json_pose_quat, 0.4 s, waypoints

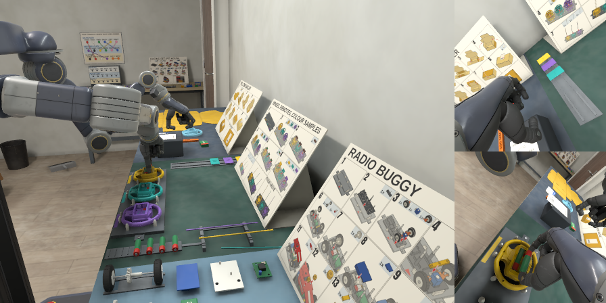R 387 132 57, 0 0 -100, 0 100 0, 30, tips 15 16 124, 15 76 125, 6 45 62, -10 43 56, -22 42 51. L 506 333 123, 0 0 -100, -100 1 0, 24, tips 16 -20 106, 16 -74 107, 6 -44 74, -10 -40 66, -22 -39 60. Base. Camera 492 -911 473, 15 93 -34, 99 -17 -2
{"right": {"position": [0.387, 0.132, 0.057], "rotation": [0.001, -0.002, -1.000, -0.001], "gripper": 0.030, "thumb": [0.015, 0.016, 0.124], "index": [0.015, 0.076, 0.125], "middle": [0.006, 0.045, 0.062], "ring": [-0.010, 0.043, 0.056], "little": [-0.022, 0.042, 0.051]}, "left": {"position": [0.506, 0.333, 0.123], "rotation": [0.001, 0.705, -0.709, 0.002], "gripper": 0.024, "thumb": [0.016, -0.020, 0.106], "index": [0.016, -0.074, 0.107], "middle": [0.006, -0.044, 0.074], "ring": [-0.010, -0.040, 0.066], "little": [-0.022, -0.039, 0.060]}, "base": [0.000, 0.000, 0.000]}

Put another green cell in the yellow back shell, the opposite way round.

{"right": {"position": [0.388, 0.132, 0.055], "gripper": 0.034, "thumb": [0.015, 0.013, 0.124], "index": [0.015, 0.080, 0.126], "ring": [-0.010, 0.044, 0.056], "little": [-0.022, 0.042, 0.050]}, "left": {"position": [0.506, 0.334, 0.122], "ring": [-0.010, -0.040, 0.065]}}
